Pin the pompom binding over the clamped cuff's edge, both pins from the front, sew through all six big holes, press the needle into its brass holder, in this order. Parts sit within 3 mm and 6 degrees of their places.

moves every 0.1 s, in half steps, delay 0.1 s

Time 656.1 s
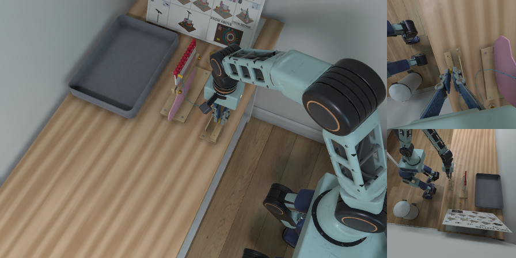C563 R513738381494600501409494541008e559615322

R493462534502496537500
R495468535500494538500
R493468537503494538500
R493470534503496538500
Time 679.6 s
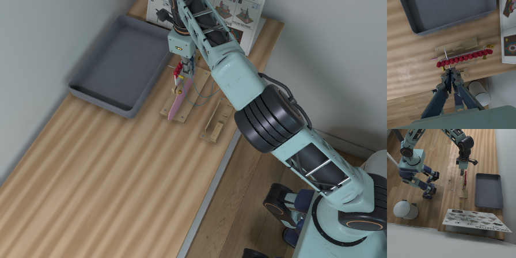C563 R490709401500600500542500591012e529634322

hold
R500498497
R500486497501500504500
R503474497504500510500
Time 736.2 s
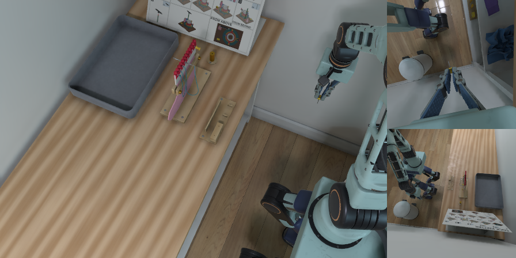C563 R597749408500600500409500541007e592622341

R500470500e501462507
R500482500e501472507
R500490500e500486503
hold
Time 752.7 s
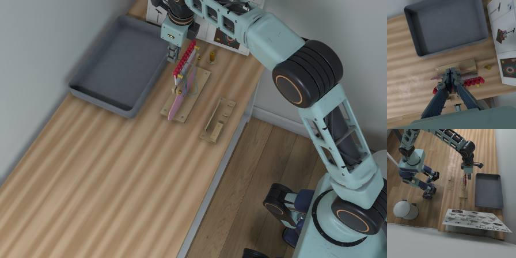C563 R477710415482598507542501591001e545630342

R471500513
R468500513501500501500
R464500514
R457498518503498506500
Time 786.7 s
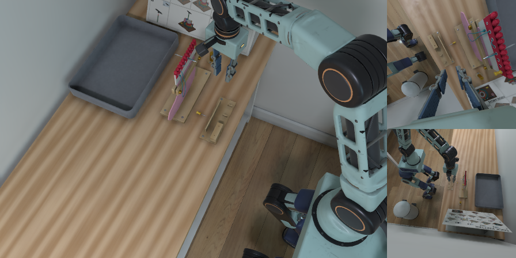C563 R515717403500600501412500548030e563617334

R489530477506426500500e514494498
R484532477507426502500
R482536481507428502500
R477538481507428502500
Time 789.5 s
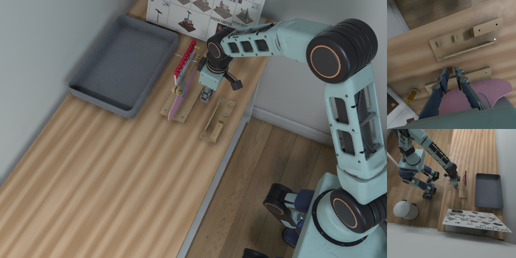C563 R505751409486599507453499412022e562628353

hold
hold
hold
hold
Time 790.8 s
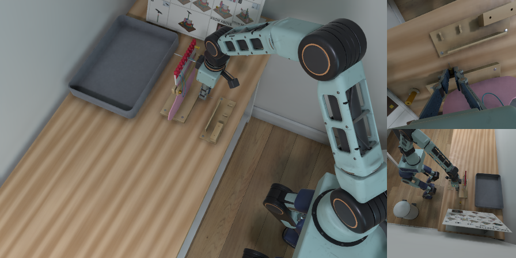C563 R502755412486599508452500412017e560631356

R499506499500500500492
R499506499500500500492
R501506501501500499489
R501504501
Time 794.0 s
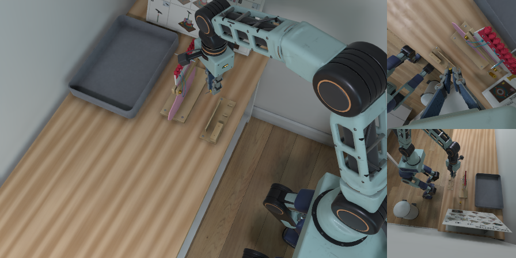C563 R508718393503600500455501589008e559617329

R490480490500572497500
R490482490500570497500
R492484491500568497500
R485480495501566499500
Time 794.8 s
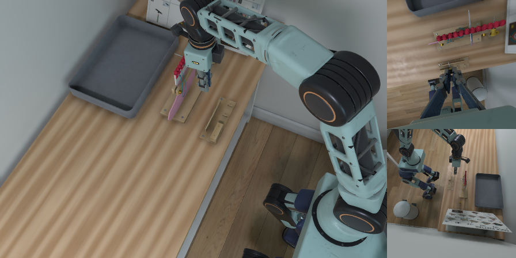C563 R499710392504600498541500591008e550621329

R456498520
R476498512
hold
hold
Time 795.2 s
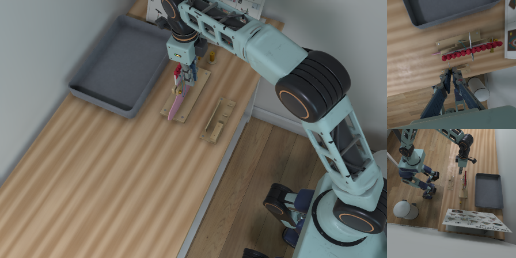C563 R491710395505600498542500591008e546624332

hold
R493500501
R487500504
R486500505
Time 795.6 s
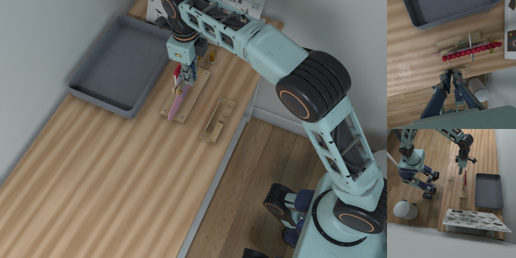C563 R491710395504600498542500591008e545625332

R489500505
R489498505
R489500505
R489500505
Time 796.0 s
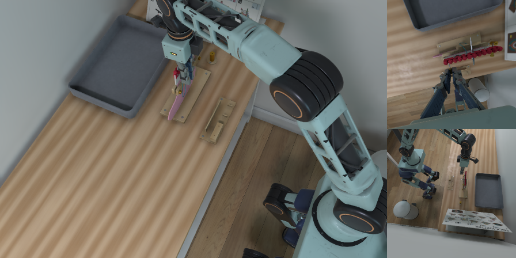C563 R489710396506600498542500591008e543627333

R489500505500500503500
hold
hold
hold
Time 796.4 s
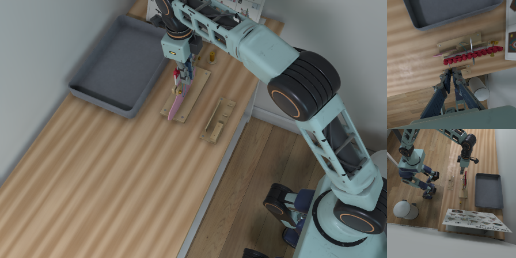C563 R489710396506600496542501591008e543627334

R494500503
R500500500
R504502499
R509500497
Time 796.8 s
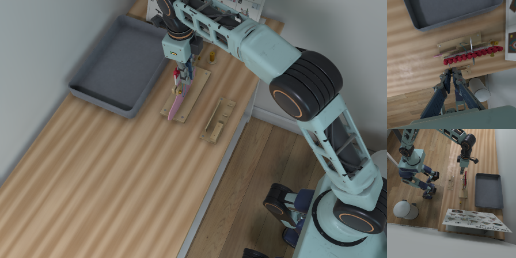C563 R489710396505600497542501591008e544626333

R506500500
R499500501
R493502504
R491500505
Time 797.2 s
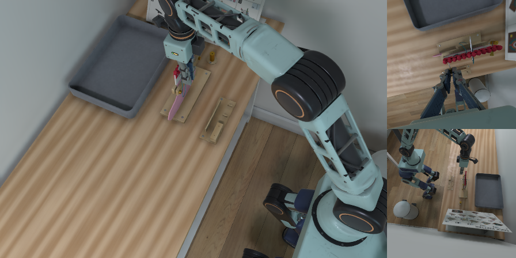C563 R489710396505600497542500591008e544626333

R493498504
R490498504
hold
hold
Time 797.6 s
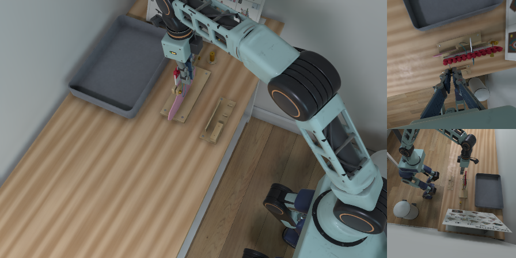C563 R489710396506600497542501591008e543627334

R494500503
R500500500
R506498497
R509498495
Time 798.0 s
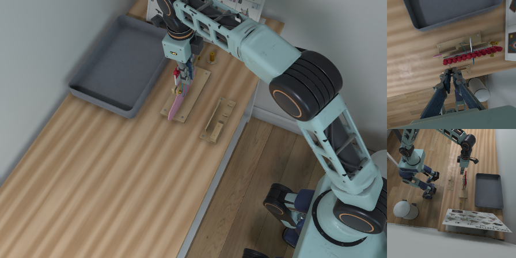C563 R489710396505600497542501591008e544626333

R506498497
R499498501
R493498504
R493498504
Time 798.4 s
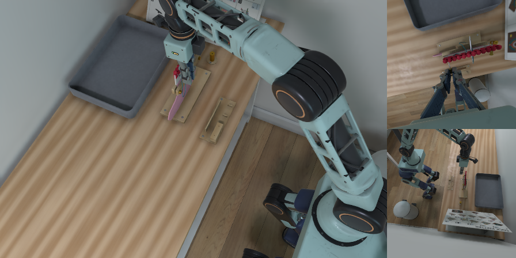C563 R489709396504600497542500591008e544626333

R491500503
R491500503
R494500503
hold
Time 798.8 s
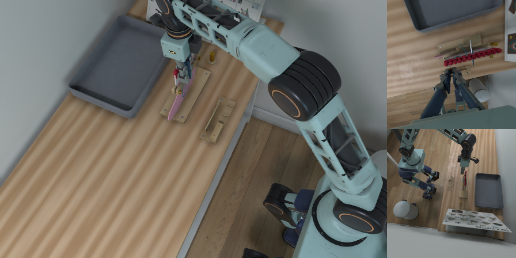C563 R488709397505600497542500591008e543627334

hold
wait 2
R494500503501500501500
R490500504503500506500e508496503
R487500507503500506500
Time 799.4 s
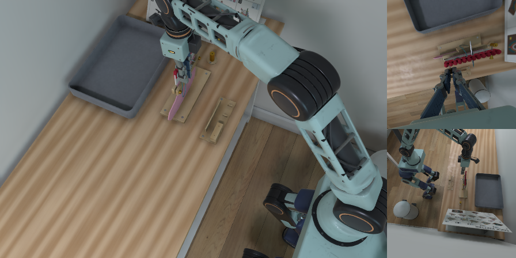C563 R487709397503600498542500591008e544627334

R490498507503500506500
hold
R497500500501500501510
hold
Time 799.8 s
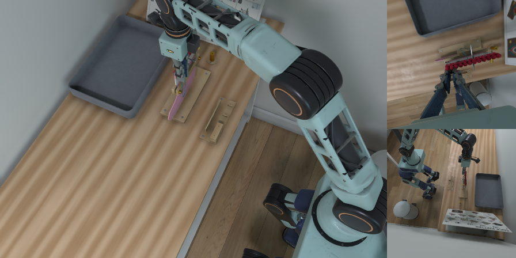C563 R485709398500600499542500591010e544627334

R500500500
hold
hold
hold
R509488497503500506500
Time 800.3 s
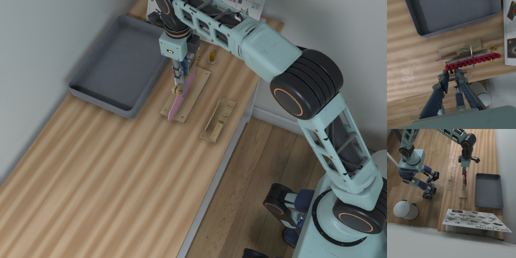C563 R485709398500600500542500591018e544627334

R518478499505500511509
R528478512507500516500
R530488529508500517500
R533492541508500517500
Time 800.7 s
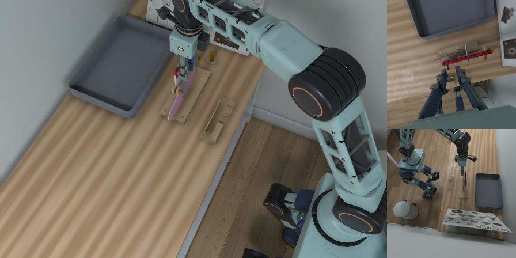C563 R490705401490599505542500591027e553620331

R533494543508500514500
R524504543504500510500
R513516537501500504500
R503528524
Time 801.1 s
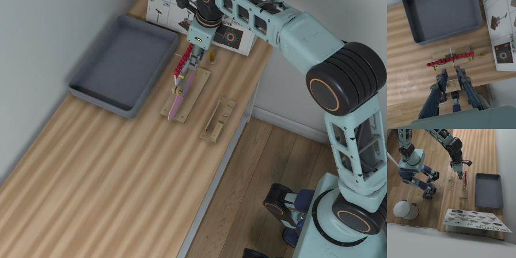C563 R496706410482598508542501591027e557619333

R498530510
R497520503
hold
hold
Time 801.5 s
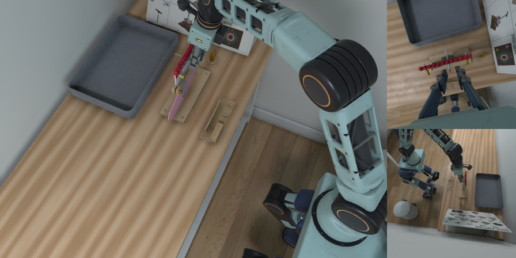C563 R495710411482598508542500591027e555621334

hold
R496500501
R493500501
R493500501
hold
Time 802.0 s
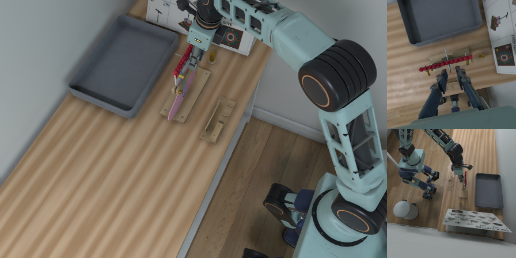C563 R494711411482598508542500591027e554621335

hold
R501500501500500500473
hold
R500500500
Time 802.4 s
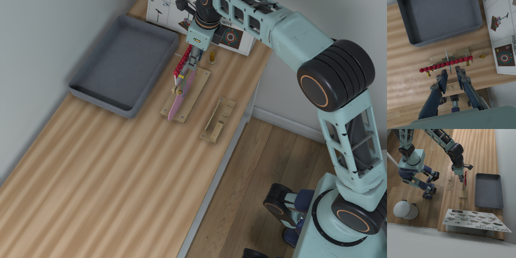C563 R494711412482598508542500591019e554621335

hold
hold
hold
hold
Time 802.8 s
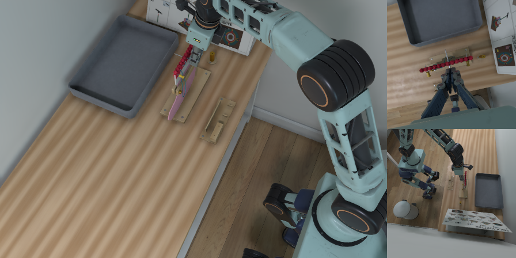C563 R494711411482598508542500591001e554621335

R503498500
R506498497
R513498493
R519500491
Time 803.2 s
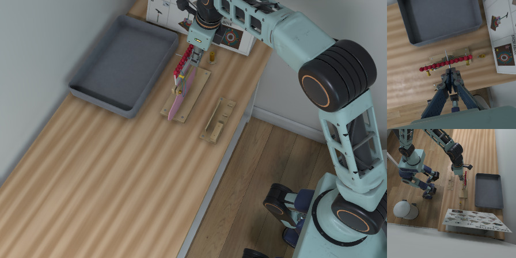C563 R496710411482598508542500591001e556620334

R523500489
R523500489
R522500491
R522500491
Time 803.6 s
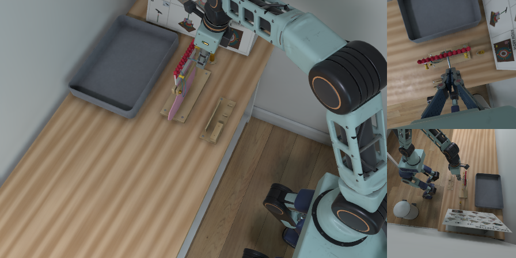C563 R500710409482598508542500591001e559618331

R522500491
R523502489
R530500488
R537500484
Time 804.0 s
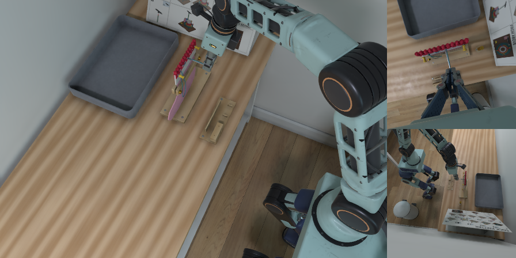C563 R506710406482598508542500591001e563616329

R543500482
R544502480
R544502480
R546502482
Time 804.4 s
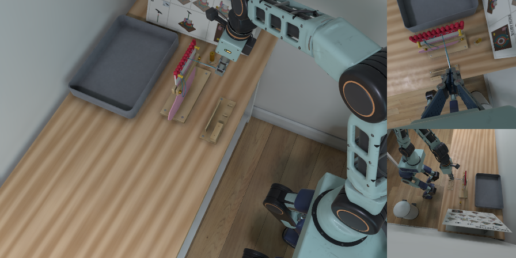C563 R515711402482598508542500591001e569612324

R549500485
R548500490
R550502492
R550502492
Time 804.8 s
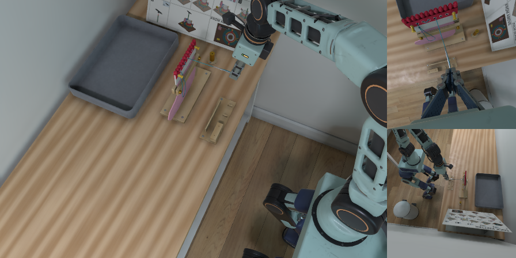C563 R526711399482598508542500591001e576610320

R548502493
R550502494
R550502494
R550502494
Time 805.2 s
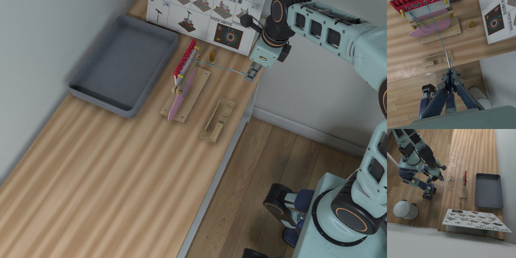C563 R537711398482598508542500591001e581609317

R545502496
R543502496
R535502497
R527502497
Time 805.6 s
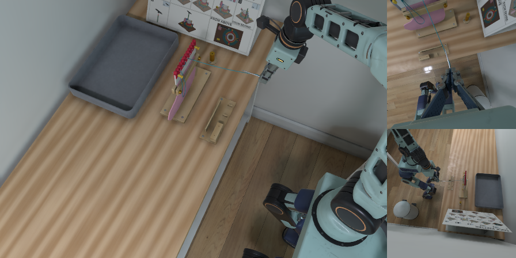C563 R546712397482598508542500591001e585608314

R523502498
R521500499
R521500499
R516500499
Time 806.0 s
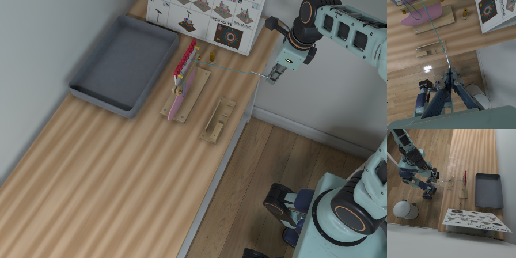C563 R551712397482598508542500591001e586608313

R491500503
R460498510
R426498517
R405496521
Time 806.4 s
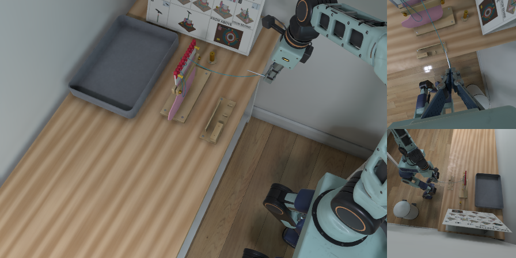C563 R543711399482598508542500591001e582609316

R396496524
R397496528
R400496531
R403498534
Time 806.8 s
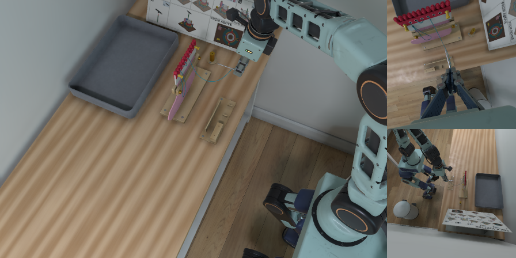C563 R521710405483598508542500591001e570613325

R421500530
R445500524
R474498513
hold
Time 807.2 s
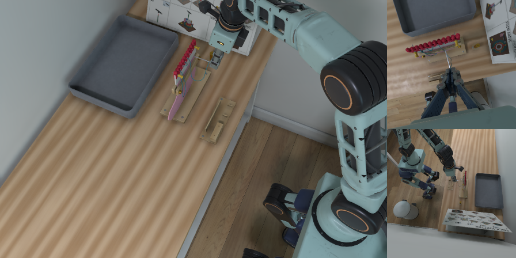C563 R508711410483598508542500591001e562617330

hold
hold
R500500500
hold
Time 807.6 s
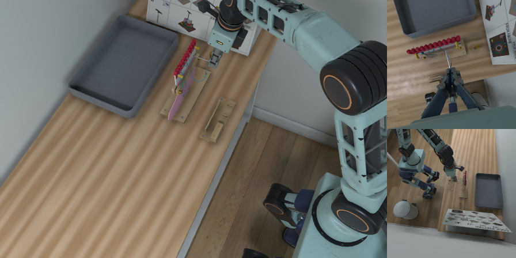C563 R508710410482598508542500591001e562616330

hold
hold
hold
hold
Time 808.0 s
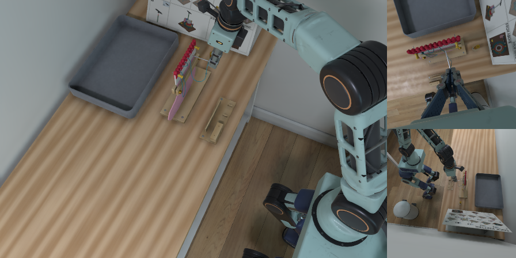C563 R508710410482598508542500591001e562616330

hold
hold
hold
hold
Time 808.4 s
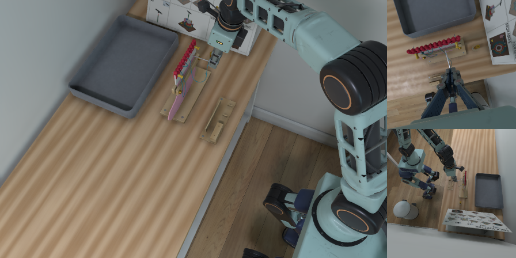C563 R508710410482598508542500591001e562616330

hold
hold
hold
hold
hold
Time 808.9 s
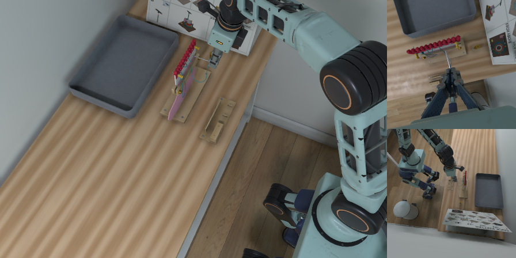C563 R508710410482598508542500591001e562616330

hold
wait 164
R493500504
R484502507
R480502508
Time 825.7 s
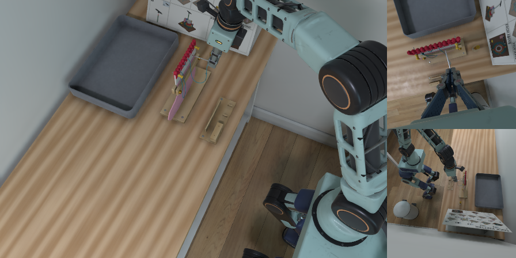C563 R507711410482598508542500591001e561617331

R483500508
R489498505
hold
R500500500
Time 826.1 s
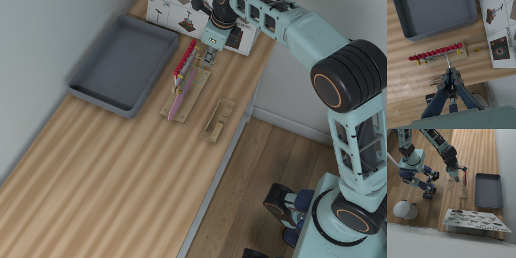C563 R504711411482598508542500591001e559618332

hold
hold
hold
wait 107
R489500505
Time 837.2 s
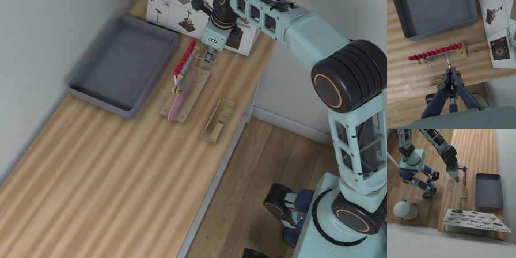C563 R504711411482598508542500591001e559618332

R476498512
R468498513
R470498512
R478498509
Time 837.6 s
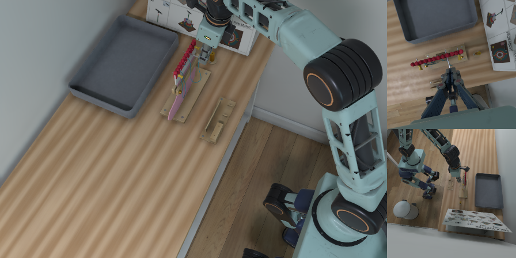C563 R499710414482598508542500591001e555621335

R487500507
R494500503
R499500501501500501510
R500500500
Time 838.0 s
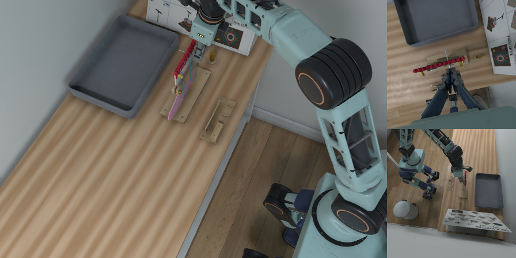C563 R497710415482598508542500591001e554622336

R499500499500500500500
hold
R500500500
hold
